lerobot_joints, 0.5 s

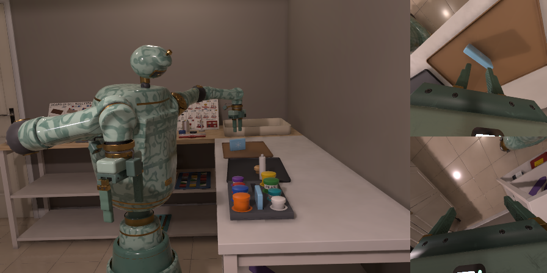R joints 97 98 -78 102 136 -125 48, 341 -563 193, 1 0 -100, -1 100 0, 110. L joints 47 100 -58 45 139 -99 -49, 214 799 133, 0 0 -100, 44 90 0, 34. Torso joints 309. Base. Camera 797 -1186 490, -37 91 -19, 93 36 -4
{"right_j1.pos": 97.3, "right_j2.pos": 98.3, "right_j3.pos": -77.7, "right_j4.pos": 102.4, "right_j5.pos": 136.3, "right_j6.pos": -125.3, "right_j7.pos": 47.9, "right_grip.pos": 100, "left_j1.pos": 47.0, "left_j2.pos": 99.9, "left_j3.pos": -57.9, "left_j4.pos": 45.4, "left_j5.pos": 139.3, "left_j6.pos": -99.3, "left_j7.pos": -49.2, "left_grip.pos": 31, "t1.pos": 308.5, "forward.pos": 0.0, "left.pos": 0.0, "turn_left.pos": 0.0}

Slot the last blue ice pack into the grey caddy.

{"right_j1.pos": 97.3, "right_j2.pos": 98.3, "right_j3.pos": -77.7, "right_j4.pos": 102.4, "right_j5.pos": 136.3, "right_j6.pos": -125.3, "right_j7.pos": 47.9, "right_grip.pos": 100, "left_j1.pos": 44.1, "left_j2.pos": 99.6, "left_j3.pos": -57.4, "left_j4.pos": 45.1, "left_j5.pos": 140.0, "left_j6.pos": -97.5, "left_j7.pos": -29.9, "left_grip.pos": 31, "t1.pos": 308.6, "forward.pos": 0.0, "left.pos": 0.0, "turn_left.pos": 0.0}
